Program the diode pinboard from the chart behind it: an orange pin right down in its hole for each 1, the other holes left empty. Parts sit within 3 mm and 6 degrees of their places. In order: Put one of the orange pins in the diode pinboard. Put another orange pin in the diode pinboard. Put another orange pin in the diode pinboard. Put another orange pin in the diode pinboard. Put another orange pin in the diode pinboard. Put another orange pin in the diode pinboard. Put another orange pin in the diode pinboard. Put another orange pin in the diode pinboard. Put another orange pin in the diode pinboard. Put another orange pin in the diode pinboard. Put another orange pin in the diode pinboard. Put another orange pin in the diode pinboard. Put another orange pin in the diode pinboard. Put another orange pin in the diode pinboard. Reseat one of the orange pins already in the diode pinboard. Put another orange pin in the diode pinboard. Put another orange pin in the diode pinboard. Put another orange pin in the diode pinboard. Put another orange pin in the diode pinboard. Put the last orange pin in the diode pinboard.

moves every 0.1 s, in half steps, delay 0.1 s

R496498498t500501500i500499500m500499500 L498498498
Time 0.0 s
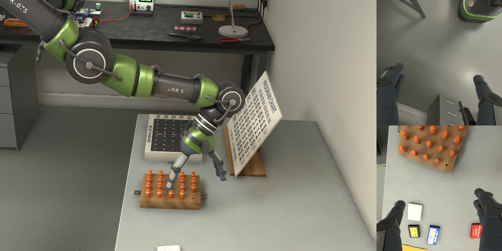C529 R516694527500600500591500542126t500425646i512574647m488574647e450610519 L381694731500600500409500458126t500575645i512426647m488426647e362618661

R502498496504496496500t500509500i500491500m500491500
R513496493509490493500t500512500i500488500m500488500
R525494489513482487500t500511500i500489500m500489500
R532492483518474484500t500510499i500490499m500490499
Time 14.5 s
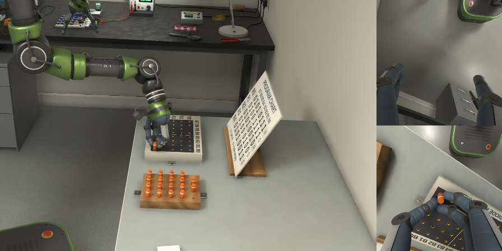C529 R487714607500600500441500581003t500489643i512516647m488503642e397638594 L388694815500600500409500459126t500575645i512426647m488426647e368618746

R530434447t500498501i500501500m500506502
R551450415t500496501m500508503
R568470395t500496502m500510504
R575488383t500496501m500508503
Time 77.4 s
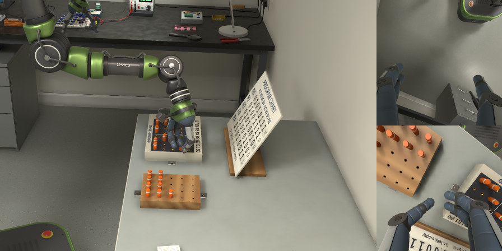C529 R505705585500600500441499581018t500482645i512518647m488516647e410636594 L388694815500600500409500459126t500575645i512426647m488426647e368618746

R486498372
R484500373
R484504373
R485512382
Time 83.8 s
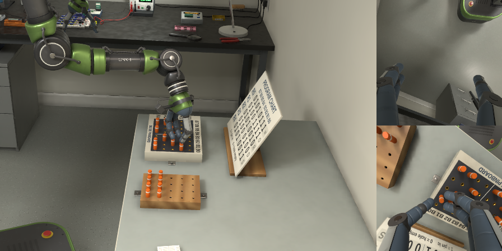C529 R503706601500600500441500581017t500482645i512518647m488515646e410636597 L387694815500600500409500459126t500575645i512426647m488426647e368618746

R456500366
R457508373
R460516383
R469524412
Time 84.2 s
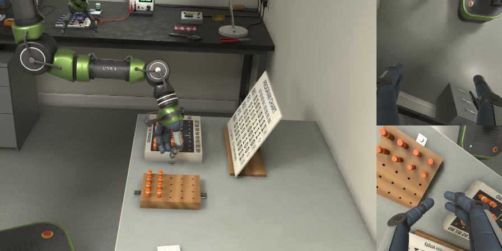C529 R496706579500600501441499581019t500482645i512518647m488518647e401638592 L388694815500600500409500459126t500575645i512426647m488426647e368618746

R480528444
R491522473
hold
hold
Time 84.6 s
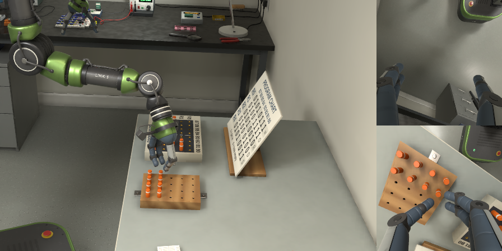C529 R493710569500600500441500580019t500482645i512518647m488518647e398638591 L388694815500600500409500458126t500575645i512426647m488426647e368618746

hold
R498512498
R498524496t500503500i500496500m500496500
R498530496t500504500i500495500m500495500
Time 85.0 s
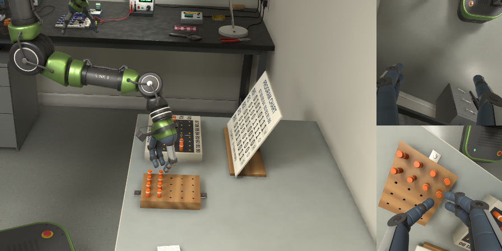C529 R493712569500600500441500581018t500482645i512518647m488518647e398638591 L388694815500600500409500459126t500575645i512426647m488426647e368618746

R500526496m500495500
R498518498t500504500i500495500m500495500
R498510498t500501500i500499500m500498500
R498504498t500507498i500494498m500494498
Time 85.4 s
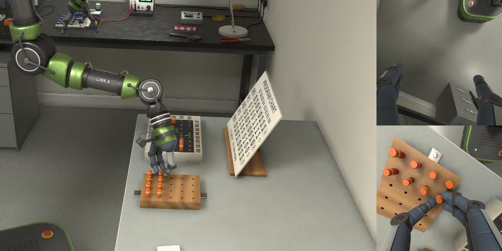C529 R493716569500600500441500581009t500486645i512512647m488512647e399638591 L388694815500600500409500459126t500575645i512426647m488426647e368618746

R498500498t500501500i500499500m500498500
R498492498t500504498i500496498m500496498
R498480498t500507497i500492497m500495498
R498462500
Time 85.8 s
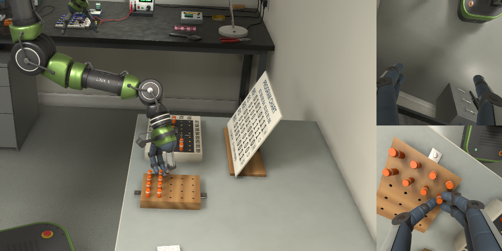C529 R493716569500600500441500581004t500488644i512512646m488508646e399638591 L388694815500600500409500459126t500575645i512426647m488426647e368618746

R500444504t500509496i500490496m500494497
R507432525t500515492i500484493m500490495
R515432550t500519489i500480490m500488493
R525450585t500518490i500479490m500490495
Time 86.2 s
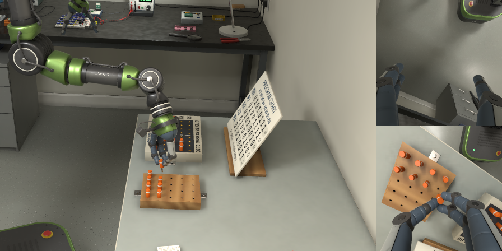C529 R493706571500600500441500581000t500492643i512512646m488501642e397638591 L388694815500600500409500459126t500575645i512426647m488426647e368618746

R532472610i500478489
R539488627t500516492
R538496633i500477489
R538498633
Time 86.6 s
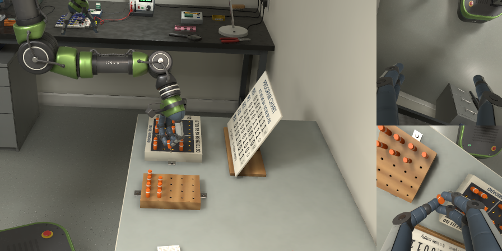C529 R499701590500600499441500581000t500493642i512512646m488499641e402637593 L388694815500600500409500459126t500575645i512426647m488426647e368618746

R536502631
R535510624
R532520614
R523530581
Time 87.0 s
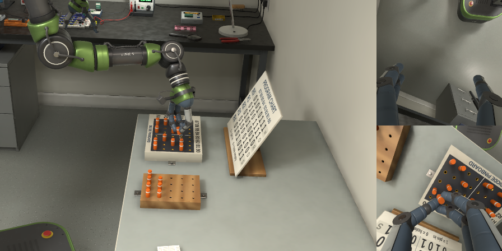C529 R505702612500600499441500581000t500493642i512512646m488499641e412635599 L388694815500600500409500459126t500575645i512426647m488426647e368618746

R513534548
R504526519
Rt500515493i500476488
hold
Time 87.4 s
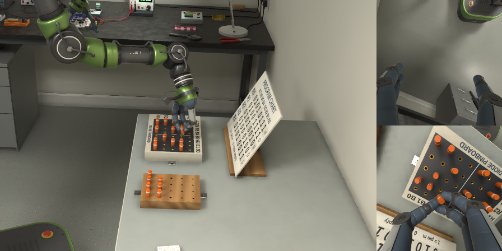C529 R508708621500600500441500581000t500493642i512512646m488499641e419633604 L388694815500600500409500459126t500575645i512426647m488426647e368618746

R498500496
hold
hold
hold
R492506499
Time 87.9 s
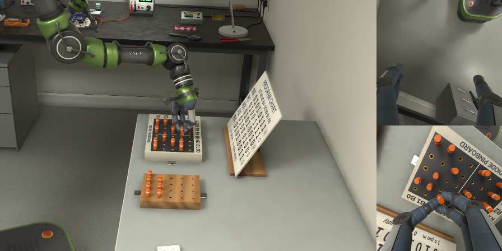C529 R508708621500600500441500581000t500492642i512512646m488499641e419633604 L388694815500600500409500458126t500575645i512426647m488426647e368618746

R484514500
R484520500
R490522501
R500524498
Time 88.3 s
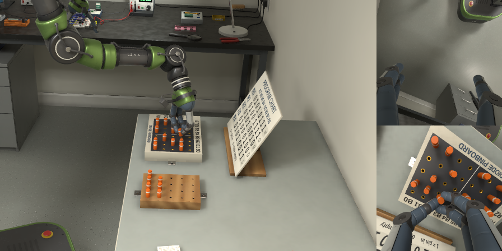C529 R506710621500600500441500581000t500492642i512512646m488499641e418633603 L388694815500600500409500459126t500575645i512426647m488426647e368618746

R507528495i500475487
R509532493
R507536493
R503530494
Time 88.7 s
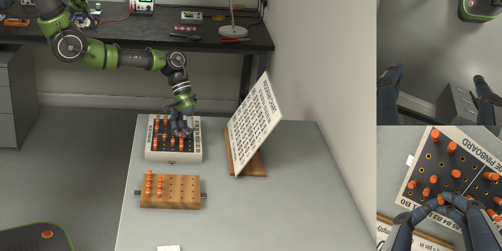C529 R507714621500600500441500581000t500492642i512511646m488499641e420632604 L387694815500600500409500458126t500575645i512426647m488426647e368618746

R503522494t500512495i500482492m500495498
R498510496t500504498i500494498m500498499
R498504496t500499500i500501501m500501500
R498496498t500498500i500502501m500502500
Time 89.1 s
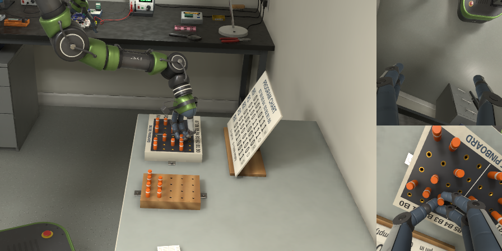C529 R507716621500600500441500581000t500491643i512512645m488499642e422632605 L387694815500600500409500459126t500575645i512426647m488426647e368618746

R498488498t500497500i500503500m500504500
R498472498t500497500i500503500m500504500
R497458492i500503500
R490450467t500499500i500502500
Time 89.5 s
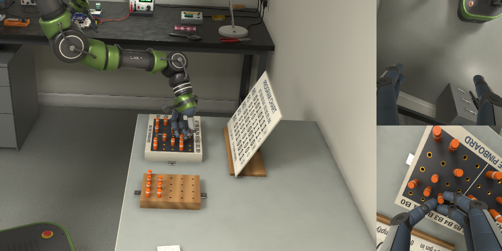C529 R508713621500600500441500581004t500488643i512515646m488503642e420632604 L388694815500600500409500459126t500575645i512426647m488426647e368618746

R481452434t500499500m500505501
R476466403t500497501m500509503
R472482386t500496502m500511504
R469494378t500495502m500509503
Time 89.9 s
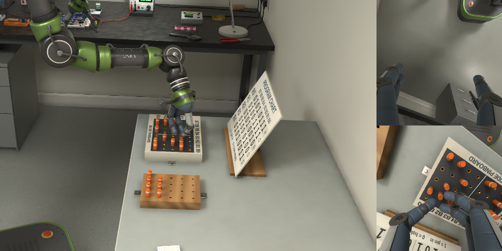C529 R505706610500600500441500581009t500486643i512517646m488509643e414635600 L387694815500600500409500459126t500575645i512426647m488426647e368618746

R469498376m500506502
R467500376m500504501
R469500376
R469500376m500502501
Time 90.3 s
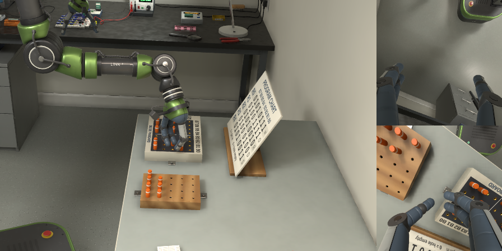C529 R500706589500600500441500581017t500482645i512517646m488516646e405637594 L388694815500600500409500459126t500575645i512426647m488426647e368618746

R469502378
R470510384
R475516397
R480524423
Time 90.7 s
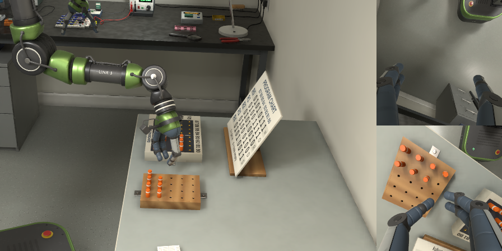C529 R495707569500600501441499581018t500482645i512517646m488518647e399638591 L388694815500600500409500459126t500575645i512426647m488426647e368618746

R487526452
R492520479
hold
hold
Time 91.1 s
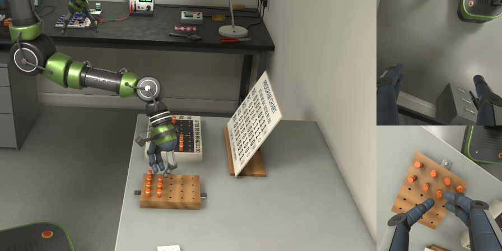C529 R493711561500600500441500581018t500482645i512517646m488518647e399638590 L388694815500600500409500459126t500575645i512426647m488426647e368618746

hold
R498510498
R500520498t500503501i500497501m500496500
R500526498t500504501i500496501m500495500
R498524498i500496500m500495500
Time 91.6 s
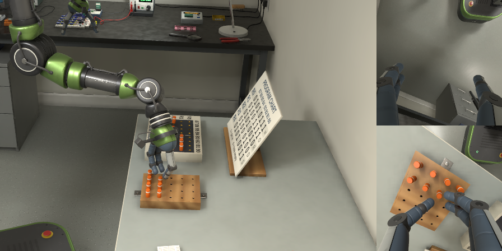C529 R493712561500600500441500581017t500482645i512517646m488517647e399638590 L388694815500600500409500459126t500575645i512426647m488426647e368618746

R498518498i500498500m500498500
Rt500506498i500495499m500496499
R500504498t500503500i500497500m500497500
Rt500505498i500496499m500496499
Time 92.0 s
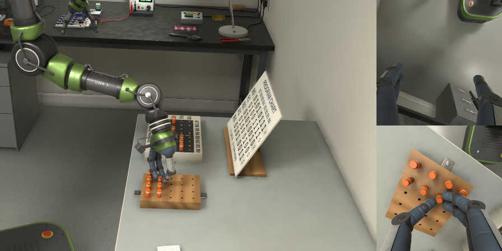C529 R493716561500600500441500581009t500487646i512513647m488513647e400638590 L388694815500600500409500459126t500575645i512426647m488426647e368618746

R500492500t500507497i500494497m500495498
R498480500
R498460500t500505498i500494498m500497499
R500444502t500506498i500492497m500497499
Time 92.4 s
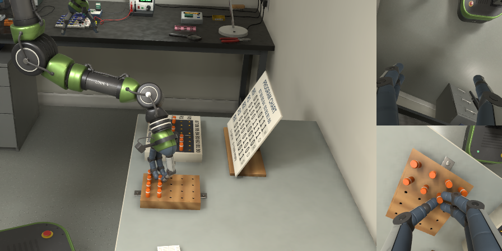C529 R493715561500600500441500581002t500490644i512512646m488508645e400638590 L388694815500600500409500459126t500575645i512426647m488426647e368618746

R504434519t500513494i500486495m500492497
R507434543t500521488i500479490m500486493
R516450576t500521488i500478489
R521472599t500519490i500476489m500490495
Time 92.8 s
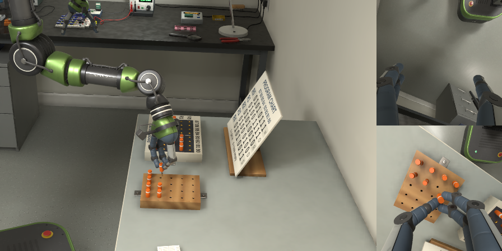C529 R493705564500600500441500581000t500493643i512513647m488502643e398638591 L388694815500600500409500459126t500575645i512426647m488426647e368618746

R526488613t500517491i500475488
R527496620
R527498622
R527498622
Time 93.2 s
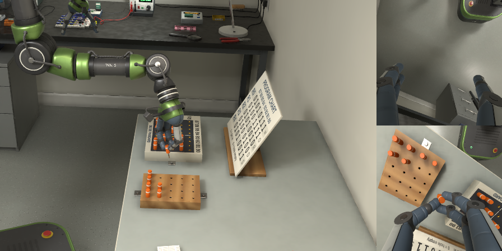C529 R498701582500600499441500581000t500494643i512513647m488500642e401638592 L388694815500600500409500459126t500575645i512426647m488426647e368618746

R525500619
R525500619
R527500620
R525502619
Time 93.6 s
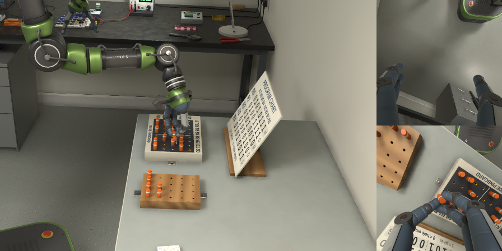C529 R502701603500600499441500581000t500494643i512513647m488500642e408636597 L388694815500600500409500459126t500575645i512426647m488426647e368618746

R524512611
R520524597
R515532566t500516492i500474487
R508532537
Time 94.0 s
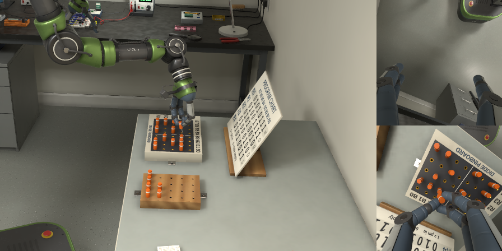C529 R507703623500600499441500581000t500494643i512513647m488500642e418633604 L388694815500600500409500459126t500575645i512426647m488426647e368618746

R503522512
hold
hold
hold
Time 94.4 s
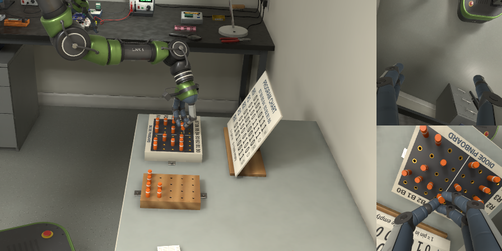C529 R508707628500600500441500581000t500494643i512513647m488500642e421632607 L388694815500600500409500459126t500575645i512426647m488426647e368618746

R498500498
R498502498
R490508501
R482514502i500474486
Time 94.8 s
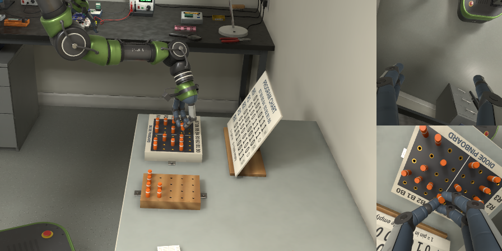C529 R508708628500600500441500581000t500494643i512513647m488500642e421632607 L388694815500600500409500459126t500575645i512426647m488426647e368618746

R482518500
R490520499
R500522496
R507526493
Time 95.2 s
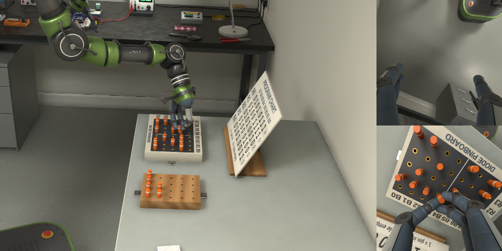C529 R506711628500600500441500581000t500493643i512513647m488499642e420632606 L388694815500600500409500459126t500575645i512426647m488426647e368618746

R509530491
R507534491
R505528492
R501520494t500512495i500480491m500494497
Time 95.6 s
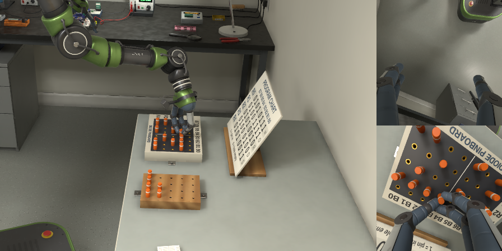C529 R507715628500600500441500580000t500493643i512512646m488499642e422631607 L387694815500600500409500458126t500575645i512426647m488426647e368618746

R500508496t500504498i500493498m500498499
R498502496t500499500i500501501m500501500
R498498496t500498500i500502501m500502500
R496490498t500497500i500503500m500503500
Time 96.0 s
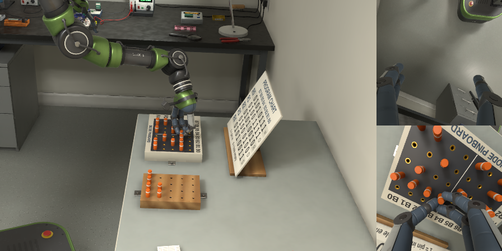C529 R507715628500600500441500581000t500491644i512514646m488500642e423631608 L387694815500600500409500459126t500575645i512426647m488426647e368618746

R496474498t500496500i500504500m500504500
R495458491t500494501i500505500m500511503
R490450463t500494501i500504500m500512503
R484452426t500495501i500501500m500511503
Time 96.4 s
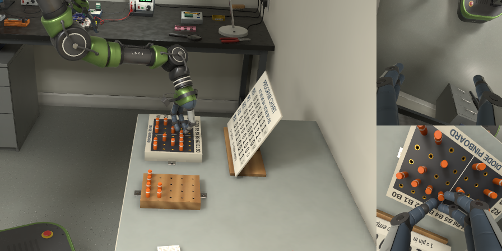C529 R507711627500600500441500581008t500487644i512518647m488507643e421632607 L388694815500600500409500459126t500575645i512426647m488426647e368618746

R479466395t500496501i500499500m500508502
R477482379
R476494371m500503501
R476498371i500499500
